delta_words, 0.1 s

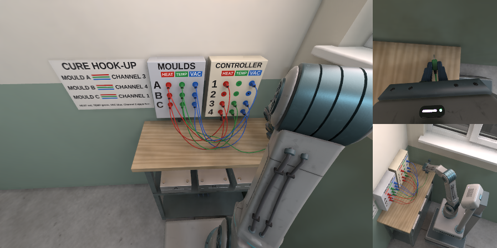R 440 497 431, 48 87 9, 20 -1 -98, 13. Base. Camera 538, 0 65 76, 100 0 0

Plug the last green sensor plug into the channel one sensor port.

R left 22 up 57 near 2 tipnear 1 ccw 11 tipleft 4 close 13 B500500500
